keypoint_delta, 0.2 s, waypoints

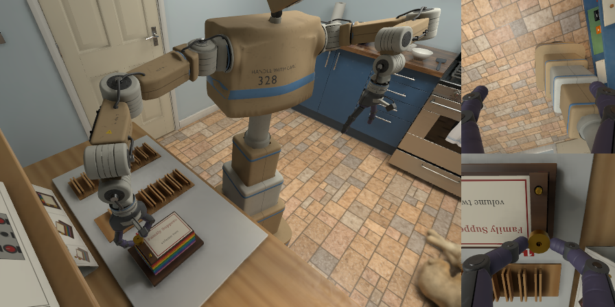R -243 659 363, 0 100 1, -73 0 -68, 23, tips 0 -20 145, 0 21 147. L 499 520 761, -2 100 2, -88 -1 -47, 126, tips 0 72 146, 0 -71 147. Base. Camera 786, 2 67 74, 100 -4 0

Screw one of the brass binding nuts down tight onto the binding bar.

R500499500487501517514501480t500496500i500504500 L499500500t500500500i500500500 B500500500
